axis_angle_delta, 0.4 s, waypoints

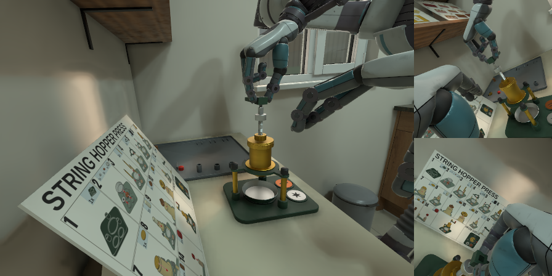R 595 -32 297, 6 -5 -100, 99 9 5, 7, tips 21 39 153, 24 76 155, 9 55 79. L 536 192 235, 26 -36 -90, -51 73 -45, 119, tips 21 14 152, 30 -130 154, 6 -130 154. Base. Camera 742 435 344, -1 -95 -30, -100 4 -7

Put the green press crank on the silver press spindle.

right position: 0.0 0.0 -0.9; rotation: -0.84 -0.50 0.21 0.1; gripper: 0.0; thumb: 0.2 2.4 -0.9; index: 0.4 -2.5 -0.9; middle: 0.0 0.0 0.0
left position: 0.0 0.0 0.0; thumb: 0.0 0.0 0.0; index: 0.0 0.0 0.0; middle: 0.0 0.0 0.0
base: 0.0 0.0 0.0
